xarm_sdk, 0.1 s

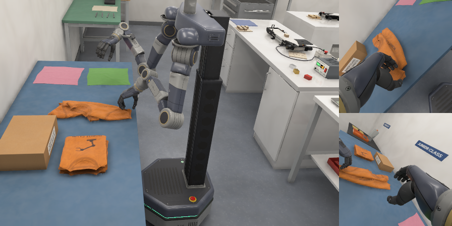R 455 -245 1034, 29 41 -87, 50 71 50, 62, tips 15 9 124, 21 85 126, 4 86 125, -12 86 122, -28 88 109. L 328 28 855, 0 0 -100, -96 27 1, 39, tips 15 -20 124, 21 -74 125, 4 -74 125, -13 -74 122, -28 -76 109. Base. Camera 384 1517 1727, -16 -84 -52, -99 15 7
right.set_servo_cartesian([454.9, -244.6, 1033.9, 150.1, 0.1, 144.8])
right.set_gripper_position(545)
right.move_thumb(14.7, 8.8, 124.4)
right.move_index(21.0, 85.3, 125.6)
right.move_middle(4.1, 85.5, 125.3)
right.move_ring(-12.3, 86.3, 121.6)
right.move_little(-27.5, 87.7, 109.1)
left.set_servo_cartesian([328.3, 27.5, 854.9, 179.7, 0.0, -105.8])
left.set_gripper_position(344)
left.move_thumb(15.2, -19.9, 124.3)
left.move_index(20.8, -73.7, 125.2)
left.move_middle(3.7, -73.8, 125.0)
left.move_ring(-12.5, -74.2, 121.7)
left.move_little(-27.7, -75.9, 109.2)
base.move(0.0, 0.0, 0.0)

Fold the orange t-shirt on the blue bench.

right.set_servo_cartesian([454.9, -244.5, 1033.9, 150.1, 0.0, 144.8])
right.set_gripper_position(548)
right.move_thumb(14.8, 8.5, 124.4)
right.move_index(20.9, 85.5, 125.6)
right.move_middle(4.1, 86.0, 125.3)
right.move_ring(-12.4, 86.9, 121.6)
right.move_little(-27.5, 87.8, 109.0)
left.set_servo_cartesian([328.2, 28.5, 876.6, 180.1, -0.4, -109.1])
left.set_gripper_position(407)
left.move_thumb(15.2, -15.9, 124.3)
left.move_index(20.7, -78.0, 125.2)
left.move_middle(3.8, -77.2, 125.0)
left.move_ring(-12.5, -78.3, 121.7)
left.move_little(-27.7, -80.3, 109.2)
base.move(-0.1, 0.1, 0.0)
